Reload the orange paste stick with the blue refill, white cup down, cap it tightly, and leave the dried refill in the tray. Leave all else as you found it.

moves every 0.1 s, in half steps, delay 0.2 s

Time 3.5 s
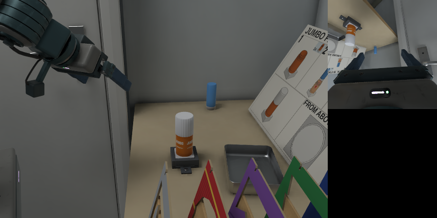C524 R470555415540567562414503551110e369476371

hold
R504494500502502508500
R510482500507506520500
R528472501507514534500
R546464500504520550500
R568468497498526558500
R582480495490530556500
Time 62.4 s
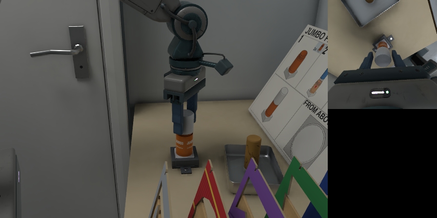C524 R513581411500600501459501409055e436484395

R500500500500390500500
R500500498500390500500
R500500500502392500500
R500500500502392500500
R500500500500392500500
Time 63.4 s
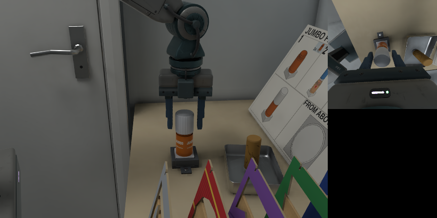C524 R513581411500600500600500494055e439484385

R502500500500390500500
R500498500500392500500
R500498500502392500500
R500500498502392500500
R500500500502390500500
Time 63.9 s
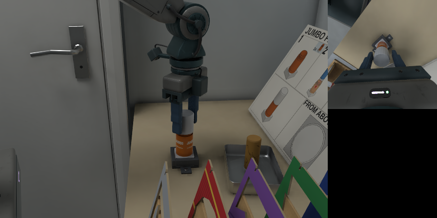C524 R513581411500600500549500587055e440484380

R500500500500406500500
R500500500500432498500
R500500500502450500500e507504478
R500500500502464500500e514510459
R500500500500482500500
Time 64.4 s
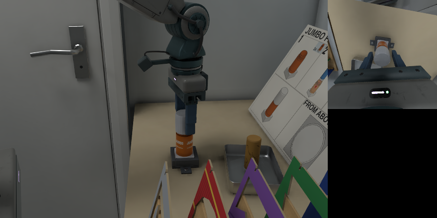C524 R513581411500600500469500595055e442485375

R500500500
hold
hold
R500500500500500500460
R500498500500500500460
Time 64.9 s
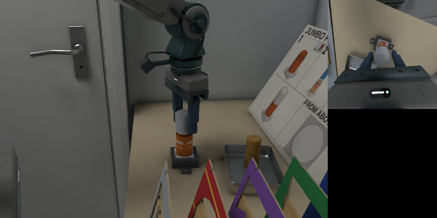C524 R513581411500600500457500590055e444487370

R500500500500500500460
R500500500500500500490
R500500500500510500490
R500500500500536500490
R500500500500566500500
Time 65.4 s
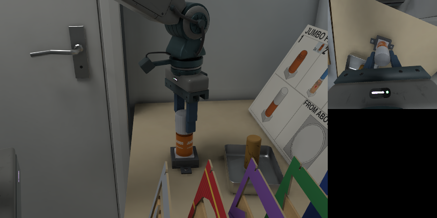C524 R513581411500600500457500590040e444487370

R500500500500590500500
R500500500500604500500
R500500500500608500500
R500500500498610500500
R500500502498610502500
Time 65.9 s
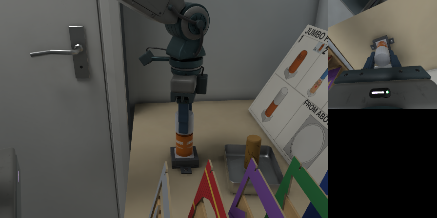C524 R513581410500600500530499595040e442485374

R500500502500608502500
R498500502500608500500
R498502502500610500500
R500502502500610500500
R500502502500608500500
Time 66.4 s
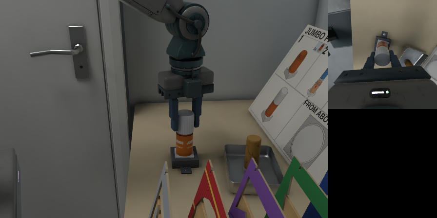C524 R513581410500600500597500525040e440484380

R500502502500608500500
R500502502502610500500
R500502502502610500500
R500502502500610500500
R502502502500608500500
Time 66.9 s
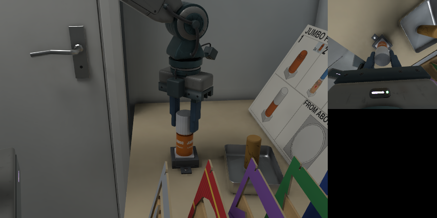C524 R513581410500600500572500430040e438483386

R502502502500608500500
R502502502500610500500e498500510
R502502502500610498500
R502502500500610498500
R502502500500608498500
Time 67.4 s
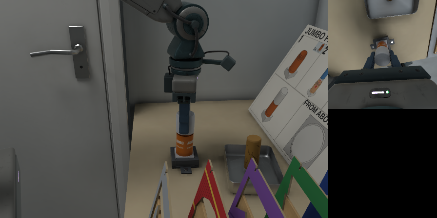C524 R513581410500600499478499402040e437484390

R502502500500608498500
R502502500500610498500
R502502500500610498500
R502502500500610498500
R500502500500608498500
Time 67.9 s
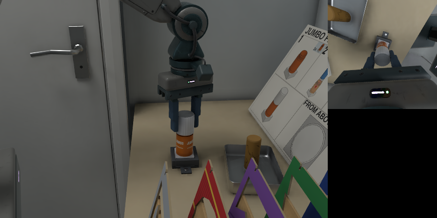C524 R513581411500600500405500468040e436484395

R500502500500608498500
R500502500500610500500
R502502500498610500500
R500502500498608500500
R500502500498598500500
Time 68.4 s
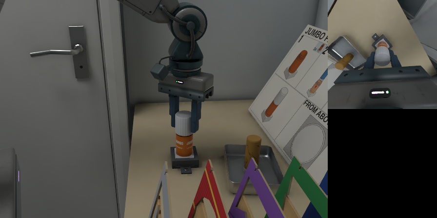C524 R513581411500600501423499564040e435484400

R500500500500574500500
R500502500500554500500
R500502500498540500500e491510536
R500500500498522500500e492512538
hold
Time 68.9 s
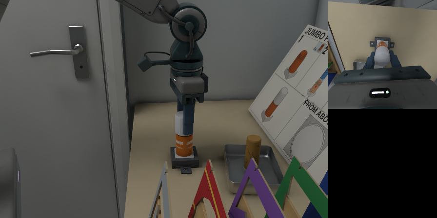C524 R513581410500600501481499598040e434486406

hold
R500500498500500500515
hold
hold
R500500500
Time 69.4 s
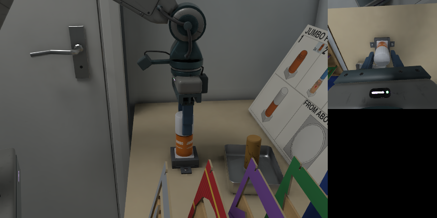C524 R513581411500600500491500600049e433487410

hold
R500500500500482500500
R500500500500454500500
R500500500502426500500
R500500500502406500500
R500500500502394500500
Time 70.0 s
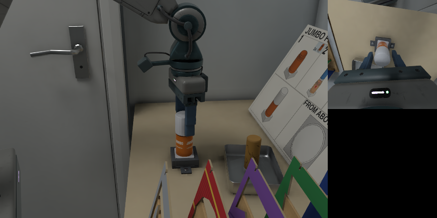C524 R513581411500600500468500595055e433487409

R500500500500390500500
R500500500500390500500
R500500500502392500500
R500500500502392500500
R500500500500392500500
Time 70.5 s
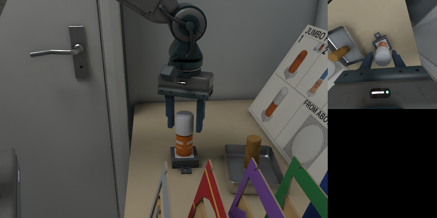C524 R513581411500600500406500535055e434485403

R500500500500392500500
R500500500500390502500
R500498500500390502500
R500500500502392500500
R500500500502392500500
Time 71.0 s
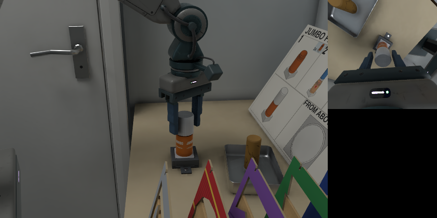C524 R513581410500600500428500431055e436484397

R498500500500390500500
R500500500500390500500
R500500500502392500500
R500500500502392500500
R500500500500390500500
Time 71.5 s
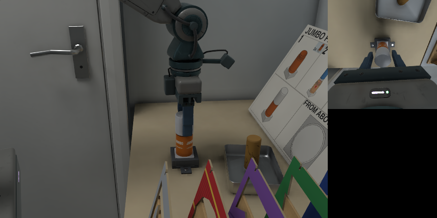C524 R513581411500600500511500401055e437484392

R500500500500390500500
R500500500500392500500
R500500500500392500500
R500500500500390500500
R500500500502390500500
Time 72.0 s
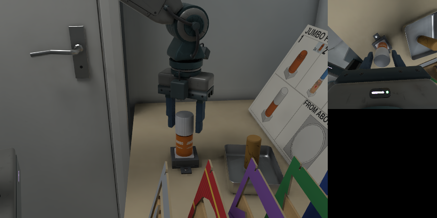C524 R513581411500600500594500466055e438484387

R500500500502392500500
R500500500500392500500
R500500500500392500500
R500498500502390500500
R500498500502390500500
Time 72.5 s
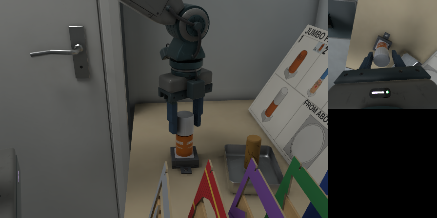C524 R513582411500600500578500562055e440484381

R500500500502392498500
R500500500500392498500
R500500500500408500500
R500500500500434500500
R500500500500452500500e507506480
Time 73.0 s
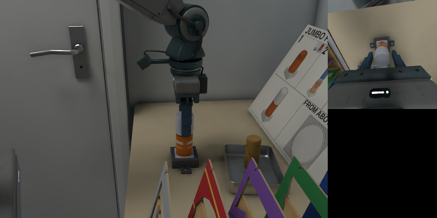C524 R513581411501600500489500599055e442485376

R498498500502466500500e513510463
R500500498502482500500
hold
hold
hold
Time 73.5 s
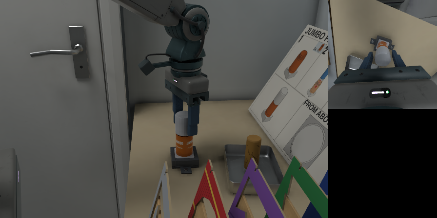C524 R513581410500600501457500590055e444487369

R500500500500502500460
R500500500500500500460
R500500500500500500460
hold
R500500500500514500500
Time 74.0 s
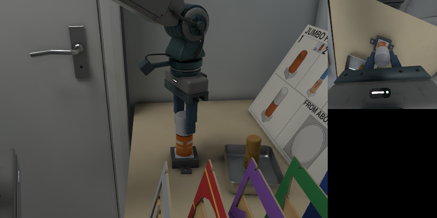C524 R513581410500600500457500590040e444487369

R500500500498540502500
R500500500498568502500
R500500500498592500500
R500500500498604500500
R500500500500608500500
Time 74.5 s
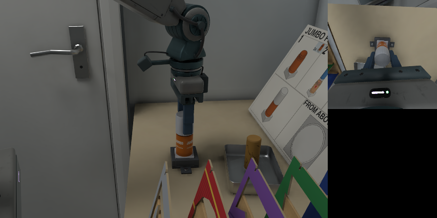C524 R513581410500600500492500600040e443486372

R498500500500610500500
R498500502500610502500
R500500502500608502500
R500500502500608502500
R500500502500610500500
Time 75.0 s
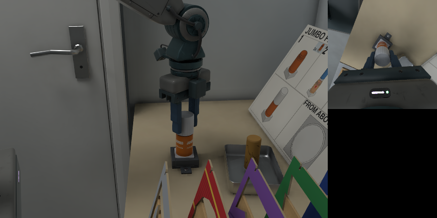C524 R513581410500600500581500559040e441485378

R500500502500610500500
R500500502500610500500
R500500502500610500500
R500500502500608500500
R500500502500608500500
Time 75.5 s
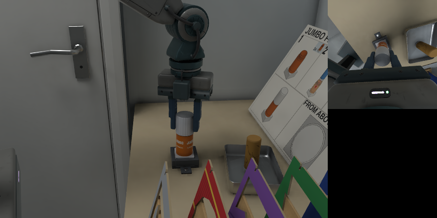C524 R513581410500600500596500472040e439484384

R500500502500610500500
R500500502500610500500
R500500502500608500500
R500500500500608500500
R500500500500610498500
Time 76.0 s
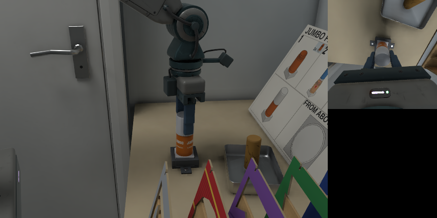C524 R513581410500600499516499401040e438484389

R500500500500610498500
R502500500500608498500
R502500500500608500500
R502500500500610500500
R500500500500610498500e494500512
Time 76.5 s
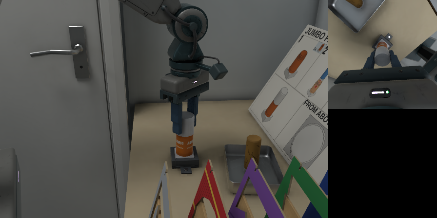C524 R513582410500600500425500434040e437484394

R500500500498610498500
R500500500498610498500
R500500500498608498500
R500500500500608498500
R502500500500610500500
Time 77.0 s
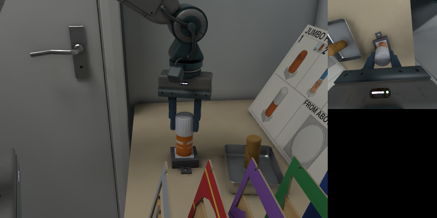C524 R513582411500600500405500530040e435484399

R500500500498612500500
R500500500498600500500
R500500500500576500500
R500500500500556500500
R498500500500542500500e493510536
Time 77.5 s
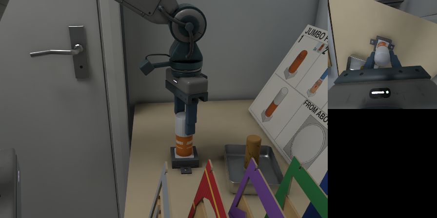C524 R513582411500600500466500594041e434486405

R498500500500524500500
hold
R500500500500504500500
hold
hold
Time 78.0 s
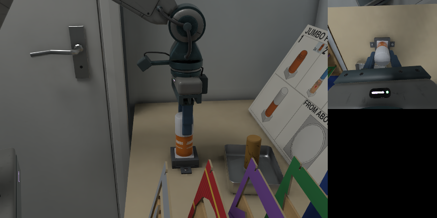C524 R513582410500600500489500599040e433487410

R500500500500504500540
R500500500500504500540
R500500500500502500540
R498500500500502500540
R498500500500502500540
R500500500500502500516
R502496500500496500500
R500484500500480500500
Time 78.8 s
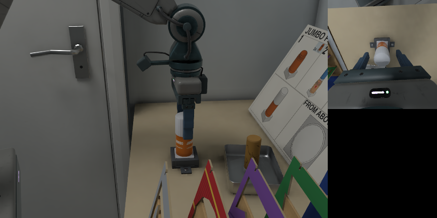C524 R513582411500600500490500600080e433487410

R500466500500460500500
R500446500500434500500
R500436500500416500500
R496436498502408500500
R490444496502408496500
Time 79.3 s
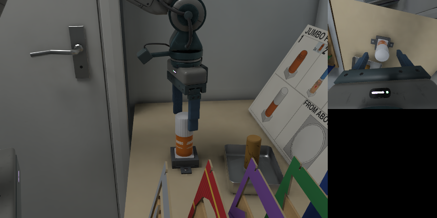C524 R513577411500600500470500595083e431485407

R486456495500408492500
R480464495500408490500
R478472495498410488500
R476478493495410486500
R472484493495412486500
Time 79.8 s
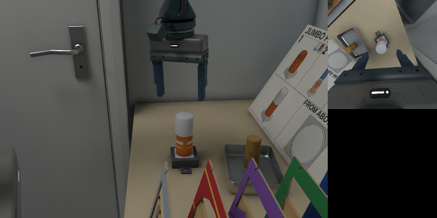C524 R510561410506600501405505532083e423479396

R470486491493412484500
R470486491489412482500
R470486491487414482500
R472488493485414483500
R470488491483416481500
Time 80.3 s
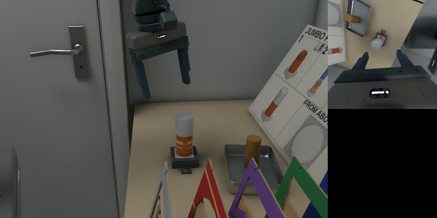C524 R503557408517598505411517458083e410474385

R470488491481416481500
R470488491479416481500
R470488493477418479500
R472488493477426479500
R478490495481442485500e468504459
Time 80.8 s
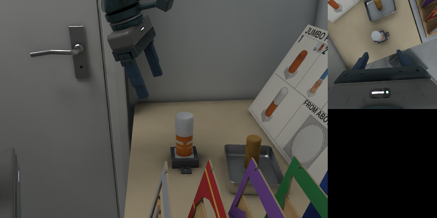C524 R494553405531595508479515403083e396473375

R488494496486462491500
R494498498492482494500
hold
hold
hold
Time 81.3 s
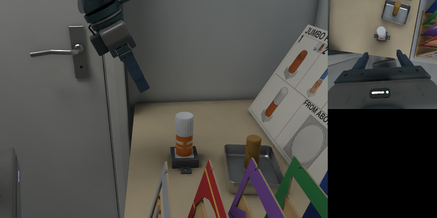C524 R489551404540591510526500403083e388473366

hold
hold
hold
hold
hold
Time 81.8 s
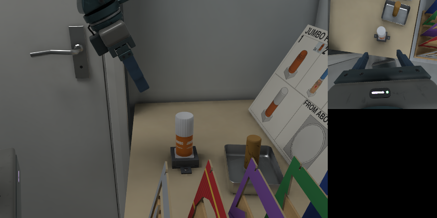C524 R489551404540591510526500403083e388473366

hold
hold
hold
hold
hold
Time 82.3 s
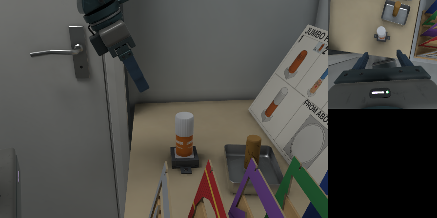C524 R489551404540591510526500403083e388473366

done
